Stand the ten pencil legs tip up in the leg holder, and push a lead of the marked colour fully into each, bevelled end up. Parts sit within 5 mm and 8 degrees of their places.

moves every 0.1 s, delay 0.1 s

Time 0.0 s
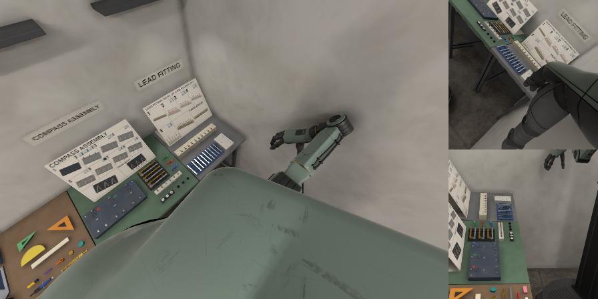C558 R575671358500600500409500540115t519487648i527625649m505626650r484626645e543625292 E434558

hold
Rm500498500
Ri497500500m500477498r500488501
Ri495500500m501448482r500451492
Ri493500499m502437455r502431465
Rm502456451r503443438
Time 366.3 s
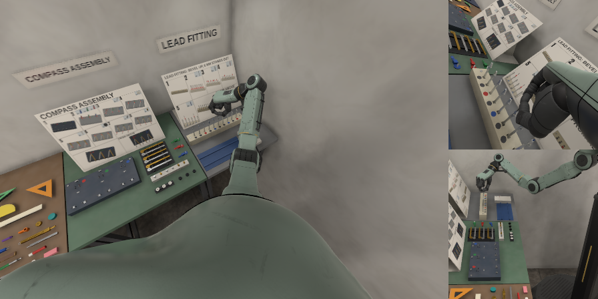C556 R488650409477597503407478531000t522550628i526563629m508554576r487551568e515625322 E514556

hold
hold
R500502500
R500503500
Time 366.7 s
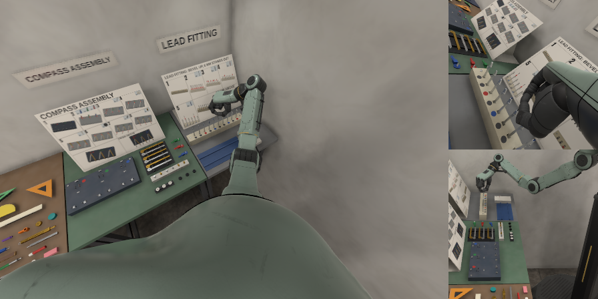C556 R488651410477597504407477530000t522550628i526563629m508554576r487551567e515625322 E514556

R500503500
R501502500
R501503500
R501503500
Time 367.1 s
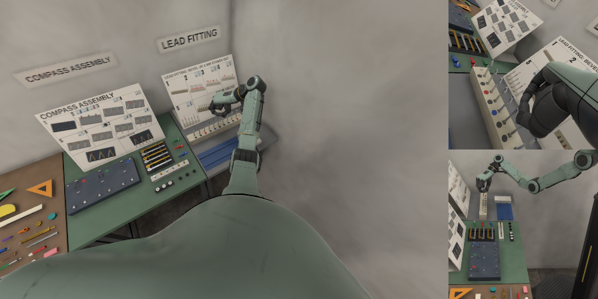C556 R488652410477597504407477530000t522550628i526563629m508554576r487551567e515626322 E514556

R501504500
R501506500
hold
Ri504480487
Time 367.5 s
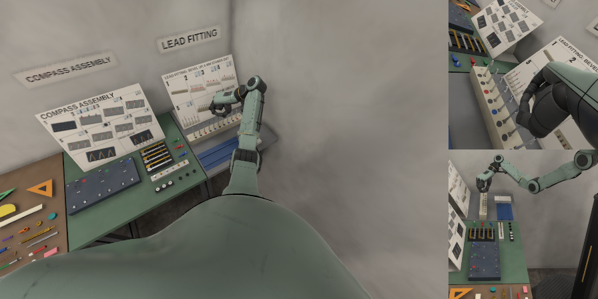C556 R489652410477597504407477530000t522550628i526563629m508554576r487551567e515626322 E514556

hold
hold
hold
hold
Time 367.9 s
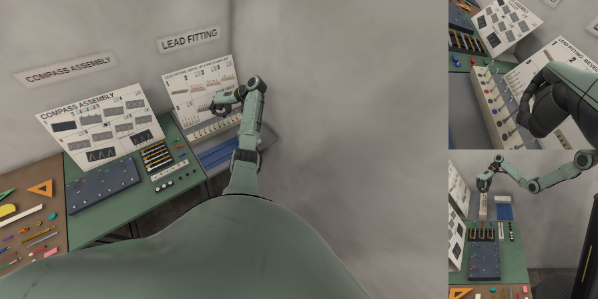C556 R489652410477597504407477530000t522550628i526563629m508554576r487551567e515626322 E514556

R500506501
hold
R500507501
R500508501
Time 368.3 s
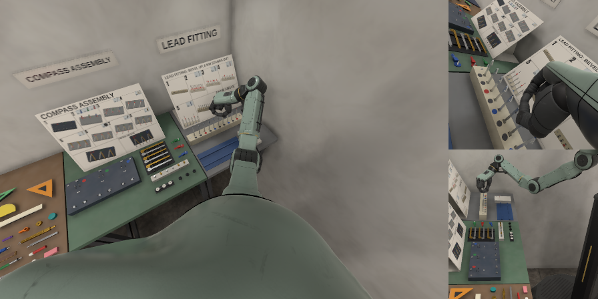C556 R489652410477597504407477530000t522550628i526563629m508554576r487551567e515625322 E514556

R501508501
R501508502
hold
hold
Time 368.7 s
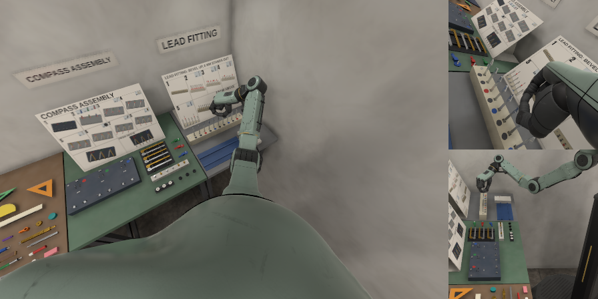C556 R489652411477597504407477530000t522550628i526563629m508554576r487551567e516625323 E514556

R500508501
hold
hold
R500508501
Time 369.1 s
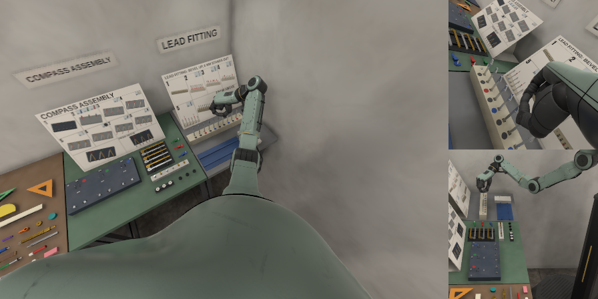C556 R489652411477597504407477530000t522550628i526562629m508554576r487551567e516625323 E514556

hold
R500508501
hold
hold
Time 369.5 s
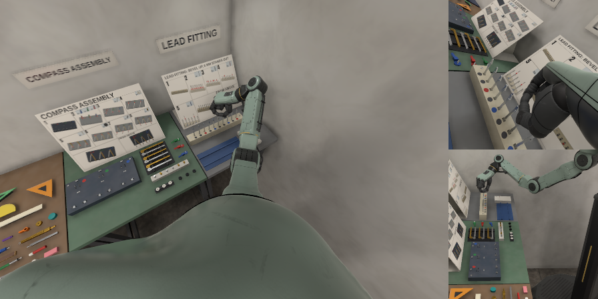C556 R489652411477597504407477530000t522550628i526562629m508554576r487551567e516625323 E514556

hold
R500509501
R500511501
R500512501
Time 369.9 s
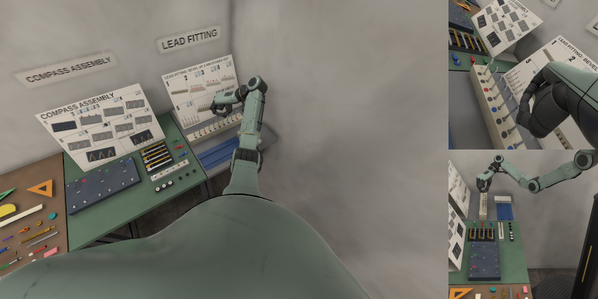C556 R490652411477597504407477530000t522550628i526563629m508554576r487551567e516625323 E514556

R500513502
R501513502
hold
hold
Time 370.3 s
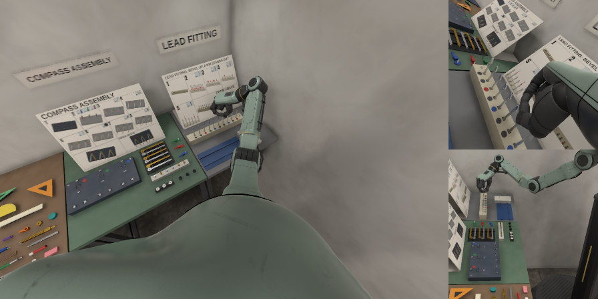C556 R490653411477597504407477530000t522550628i526563629m508554576r487551567e516625324 E514556

hold
hold
hold
R497509500
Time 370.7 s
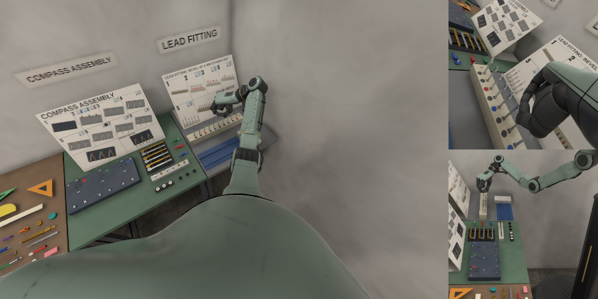C556 R490653411477597504407477530000t522550628i526563629m508554576r487551567e516625323 E514556

R495507499
R493505498
R492505497
R494505498
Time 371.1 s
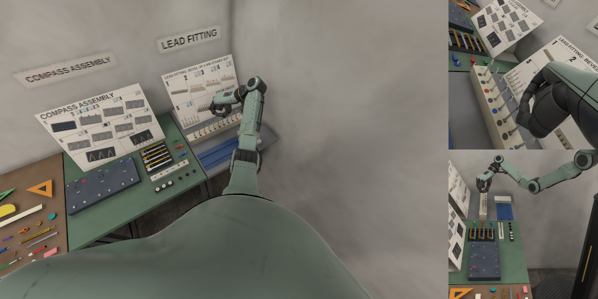C556 R488652410477597504407477530000t522550628i526562629m508554576r487551567e515626322 E514556

hold
R498507500
R498509500
R498510501
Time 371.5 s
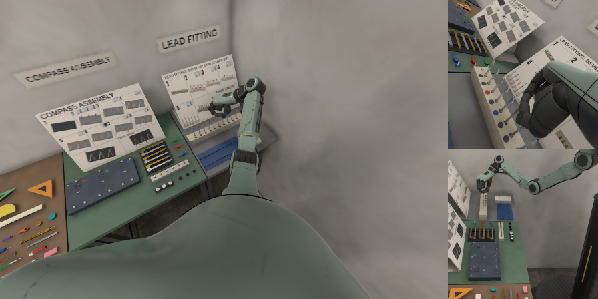C556 R487653409477597504407477530000t522550628i526562629m508554576r487551567e515626322 E514556

R499512501
R499514501
R499515501
hold
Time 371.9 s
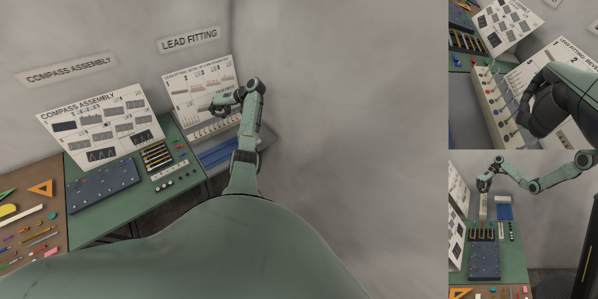C556 R488653410477597504408477530000t522550628i526563629m508554576r487551567e515626322 E514556

R498515501
R499514501
R500513502
R500512503
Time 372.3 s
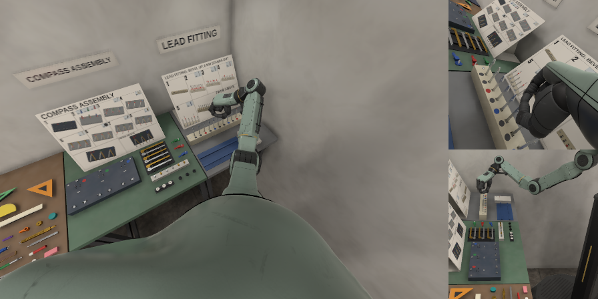C556 R488654410477597504407477530000t522550627i526563629m508554576r487551567e515627322 E514556

R501511503
hold
R501511503
hold
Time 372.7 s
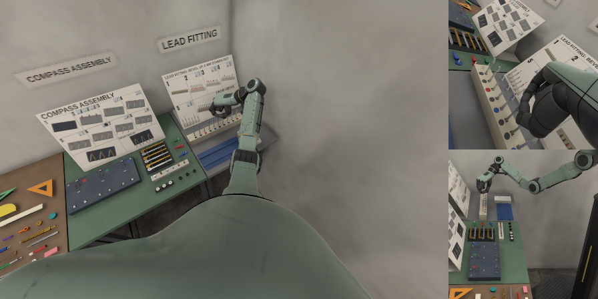C556 R489654410477597504407477530000t522550627i526563629m508554576r487551567e515626322 E514556

hold
hold
R500505501t503518489i503483490
R500498500t502514492i502487493m500500499r500501500
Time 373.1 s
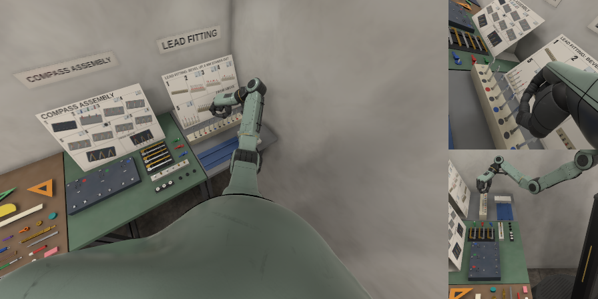C556 R489654410477597504407477530000t522550628i526563629m508554576r487551567e515626322 E514556

R503488496501500500500t502511494i502490495
R507480491503500500500t501510495i501491496m499500500
R513487488509500498500t501506496i501495497m500499503r500499503
R518501489516500497500t501499498i500502499m500498508r500497508
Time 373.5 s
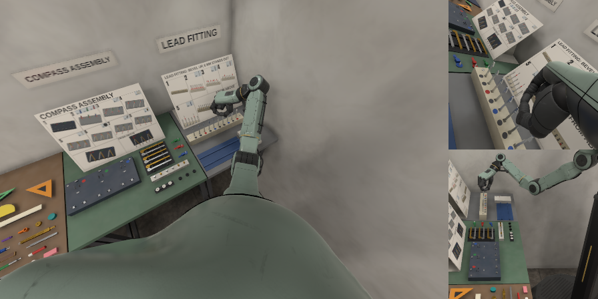C556 R491648407478597508407477530000t522550628i525563630m508554575r487552567e516627320 E514556

R522512489522500496500t500494500i499506501m500499512r500498507
R526516489527500495500t500494501i499506501m500500507r500498508
R528517488529500494500m500500503r500499506
R529516487529500494500m500500503
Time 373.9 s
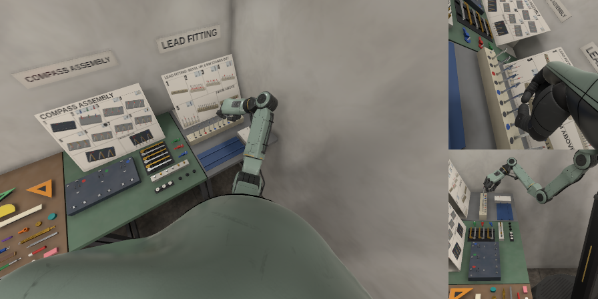C556 R502653404485590542406474521000t522544628i525569631m508552586r487549577e518640305 E514556

R529518487529500494500
R528519488529500494500m500500503
R526518489527500494500
R525517490526500495500
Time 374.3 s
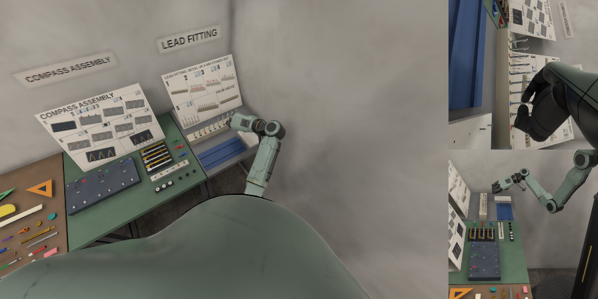C556 R514659400492564576403476510000t522543629i524570631m508552589r487549580e517653285 E514556

R522518491525500495500
R519521493523500496500
R514522495519500497500
R507520497513501498500
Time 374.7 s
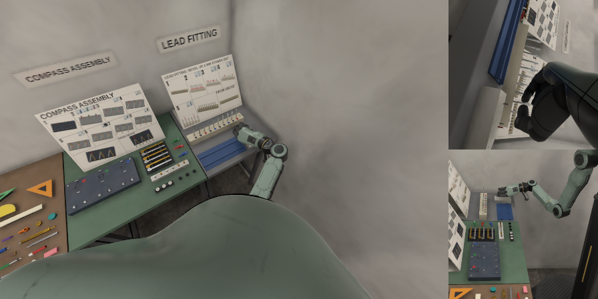C556 R524666397494534594402480501000t522543629i524570631m508552590r487549580e515657272 E514556

R502513499508501498500
R499506500
R499502500
hold
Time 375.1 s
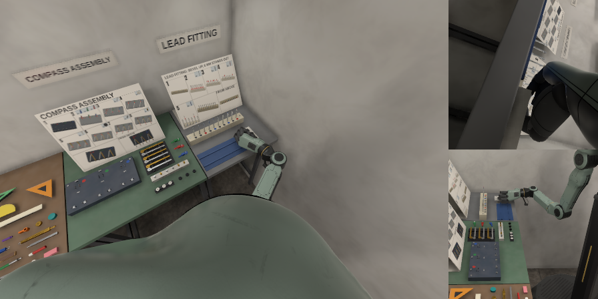C556 R525670397495524597402482500000t522543629i524570631m508552590r487549580e515658269 E514556

hold
R500502500
R500505500
R500506500
R500506500
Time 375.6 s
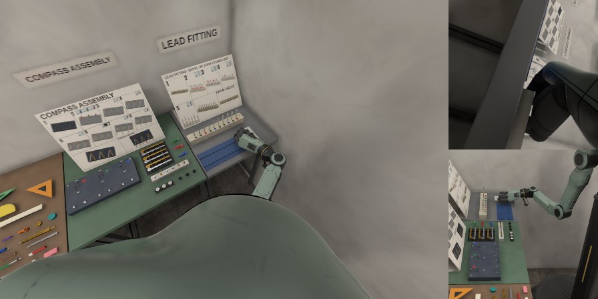C556 R525672397495524597402482500000t522543629i524570631m508552590r487549580e515658269 E514556

hold
hold
R500502500t502502500i500498500
Rt502505500i501495500
hold
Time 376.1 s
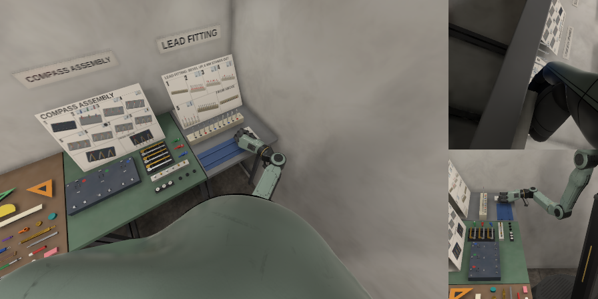C556 R525673397496524597402482500000t521544628i524569631m508552590r487549580e515658269 E514556

Rt502504500i501495500
Rt502501500i500499500
Rt502502499i500498499m500500499r500500499
Rt502505497i500495497m500500496r500500496
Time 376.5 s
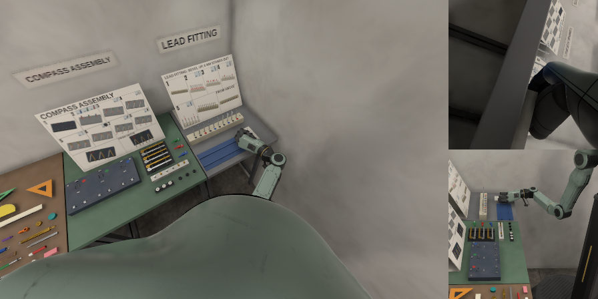C556 R525673397496524597402482500000t521547629i525565631m508552590r487549580e515658269 E514556

hold
Rm500500496r500500496
Rt502502499i501498499m500500496r500500497
R499500500t502503499i501497499m500500496r500500497
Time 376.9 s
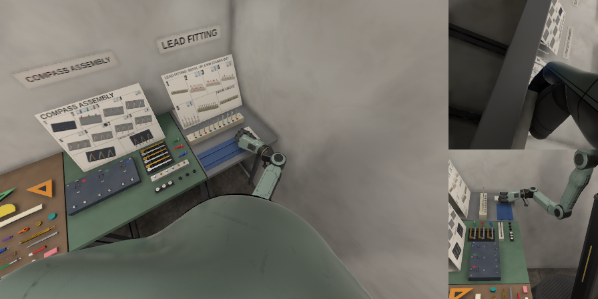C556 R525673397495524597402482500000t521549628i525563630m508552586r487549576e515658269 E514556

R499496500t502504498m500500496r500500497
R500490500498500501500m500500496r500501497
R499484500496500501500t501503499i500498499
R492478500494500500500i500499500m500501498r500501498
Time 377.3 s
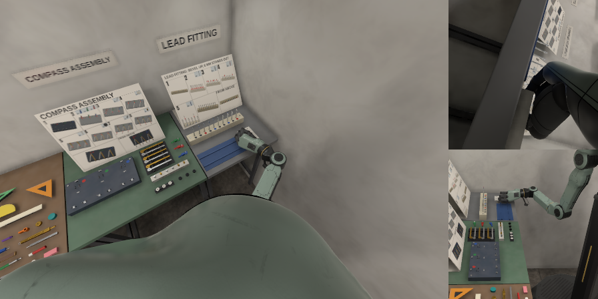C556 R525671397495525597402482500000t522549628i526562630m508552580r487549571e515658269 E514556

R482476500492500500500t501502499m500501501r500501500
R470477500491500501500r500500501
R460479500491500501500m500500502r500500502
R456479501491500501500
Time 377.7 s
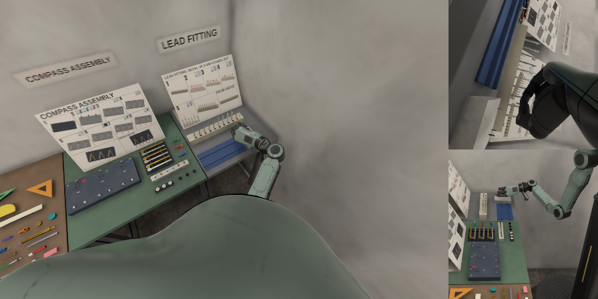C556 R517661397495536593402481502000t522549628i526562630m508553580r487550571e513658269 E514556

R455479501491499501500m500500501
R455479500491499501500
R455480500491500501500
R457482503491500501500
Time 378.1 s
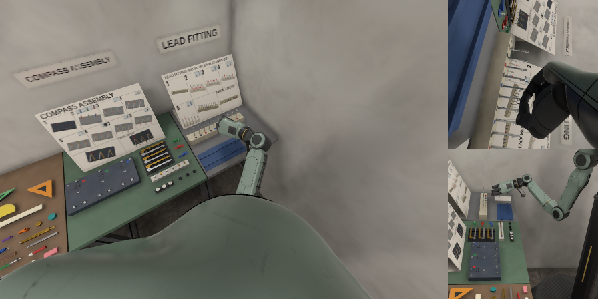C556 R497653397495549587402481505000t522549628i526562630m508553581r487550572e508658272 E514556

R460486507491499501500
R469494516492499501500
R478502522493499501500
R487506517496500501500t501503498i500498499
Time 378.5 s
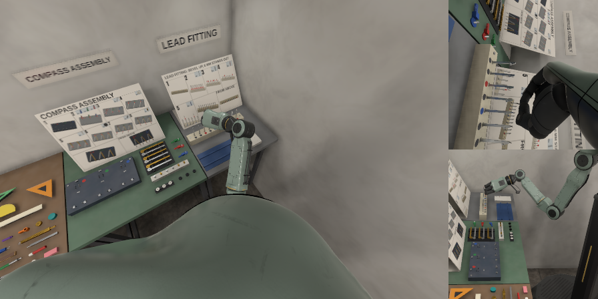C556 R480648400495561579402481508000t522549628i526562630m508553581r487550572e505656280 E514556

R494507509498500501500m500500499r500500499
R499505503t501504498m500500498
Rt501503498r500500498
Rt501502499i500499500m500499500r499500500
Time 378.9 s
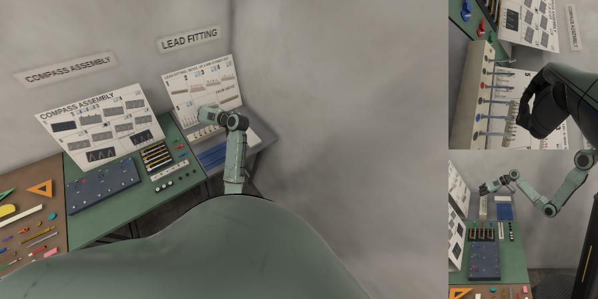C556 R476650405494564576402481509000t522549628i526562630m508553580r487550571e504654285 E514556

Rm500500501r500500501
Rm500500502
R499501499r500500501
R499502498
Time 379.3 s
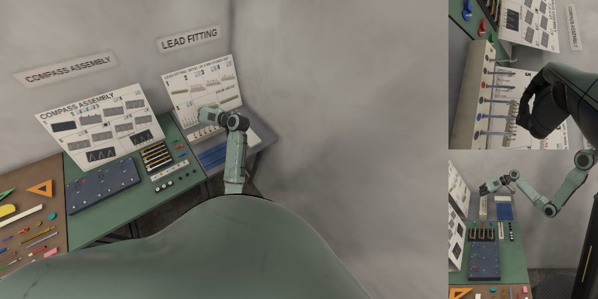C556 R477650405494564577402481509000t522549629i525562630m508553580r487550572e504654285 E514556

R499502499
R500502500
hold
R500501501
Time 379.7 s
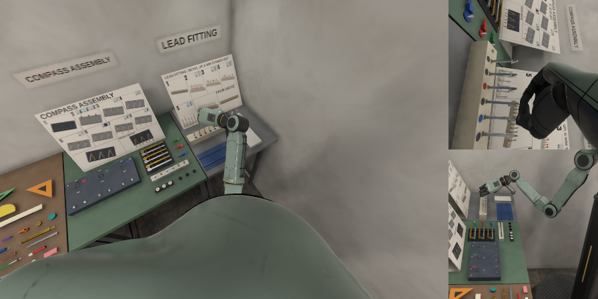C556 R476651405494564577402481509000t522549629i525562630m508553581r486550572e504654284 E514556

hold
R500500501501500500500
R500501500504500500500
R500501498508500501500
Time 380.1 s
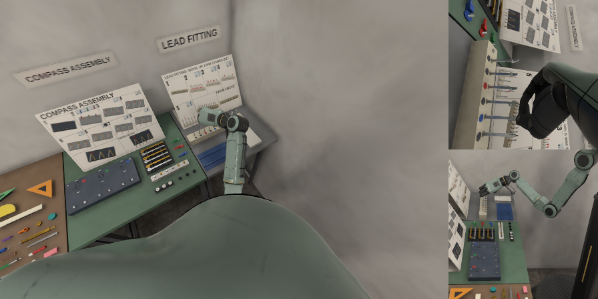C556 R476652405494564577402480508000t522549629i525562630m508553581r486550572e504654284 E514556

R500500497513500502500t500503498
R500501496516501502500t501503499i500498499
R500501496518501502500t501503498i500497498m500500499r500500499
R500501496518500502500m500500498
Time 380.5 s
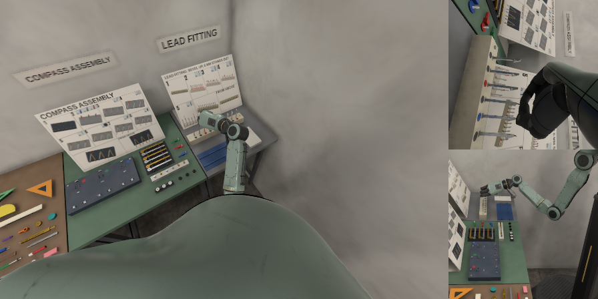C556 R476651404493549587403477505000t522549629i525562630m508553581r486550572e503657276 E514556

R501502496518501502500t501504498
R501502496518501502500
R500502496517501502500
R501503497515501502500m500500501
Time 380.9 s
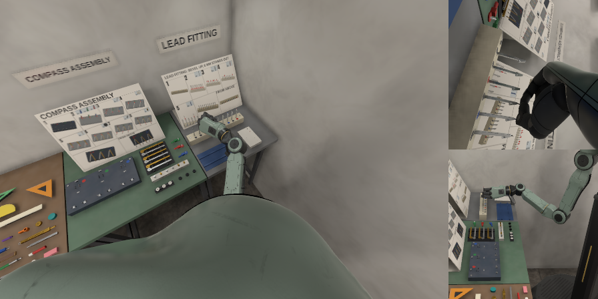C556 R476650403493524597404474499000t522549628i525562630m508553579r486550571e502660266 E514556

R501502498509500501500
Rm499500500
R500501500m500500499r500500499
Rt500502499i500499499
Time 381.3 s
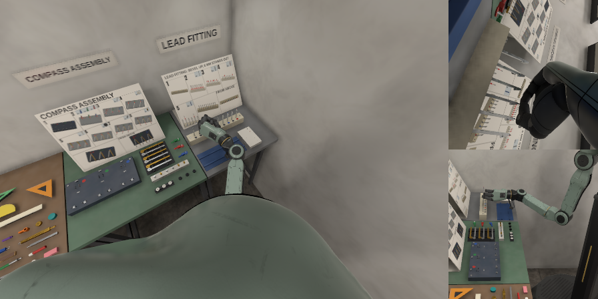C556 R476651402493510599404472496000t522549628i525562630m508553580r486550571e502661263 E514556

Rm500500501r500500501
R499499500t501502499m500500502
R499499499r500500502
R498499499
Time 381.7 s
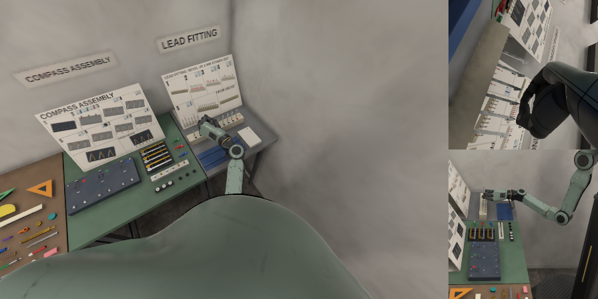C556 R476651402493510599404472496000t522549628i525563630m508553580r486550571e502661263 E514556

R498500499
hold
hold
hold
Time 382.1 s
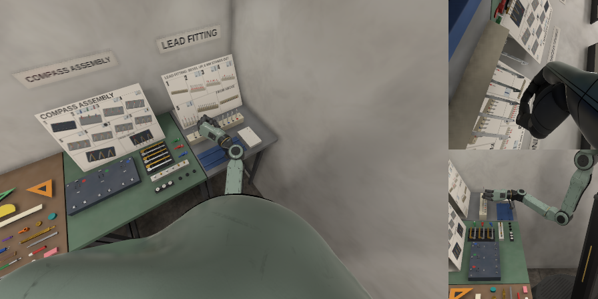C556 R476650402493510599404472496000t522549628i525563630m508553581r486550573e502661262 E514556

R502500501
R503500501
hold
hold
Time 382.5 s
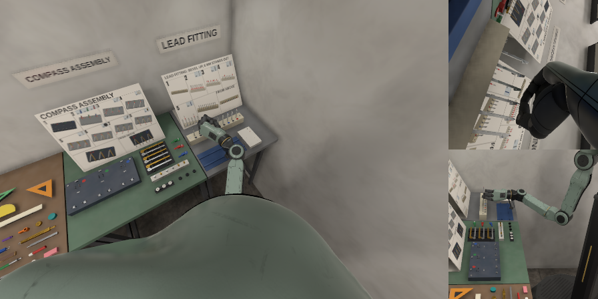C556 R476651402493510599404472496000t522549628i525563630m508553581r486550573e502661263 E514556

hold
R499500500t501503498i500497499m500500501
R498501500m500500502r500499501
R499502500
hold
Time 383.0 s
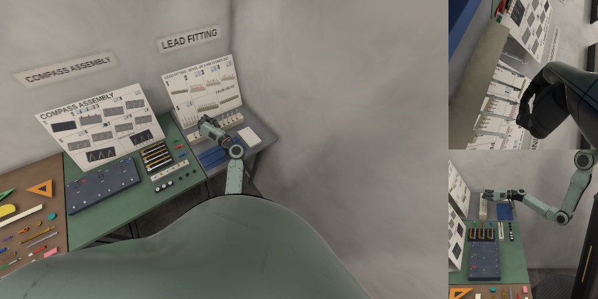C556 R476651402493510599404472496000t522549628i525562630m508553582r486550573e502661263 E514556

R500502500t501504498r500500501
R499502501t501503499i500498499
R499502501t500501500i500499500
Rt500499500i500501500r500500499
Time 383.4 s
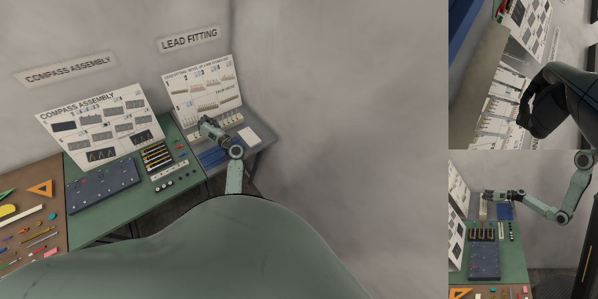C556 R476651402493510599404472496000t521549629i525562630m508553583r486549574e502661263 E514556

hold
Rt500498500i500501500
Ri500501500
Rt500496500i499505500m500500502r500500503
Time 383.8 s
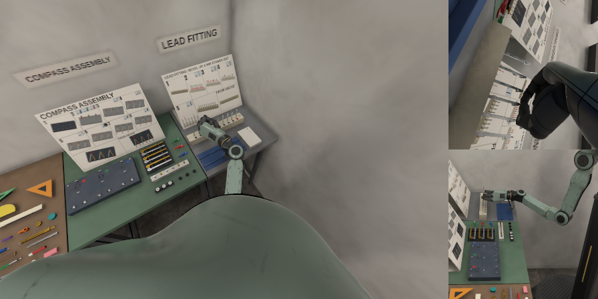C556 R476652402493511599404472496000t521548629i525563630m508553583r486549573e502661263 E514556

Rt501495500i499507500m500499504r500499504
Rm500499504r500499505
Rm500500503
Rm500500503r500500502
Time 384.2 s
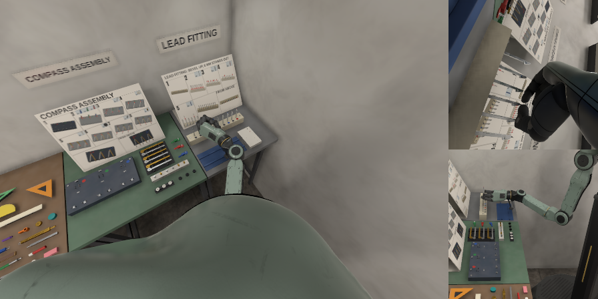C556 R476652402493510599404472496000t522543629i524570630m508552587r486548577e502661263 E514556

R500498500
R500495500
R500493500
R500492500
